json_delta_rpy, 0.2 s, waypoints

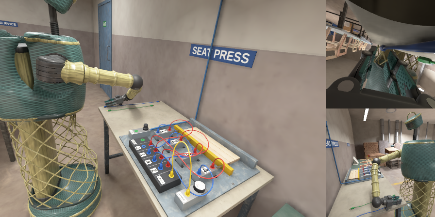R 338 321 36, -93 -26 -26, 27 -96 0, 28. Base. Camera 369 -1215 649, 31 87 -38, 95 -28 12

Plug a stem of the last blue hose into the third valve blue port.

{"arm": {"position": {"x": -5.5, "y": -1.3, "z": -6.1}, "rotation": {"roll": 0.1, "pitch": -0.1, "yaw": 0.0}}}
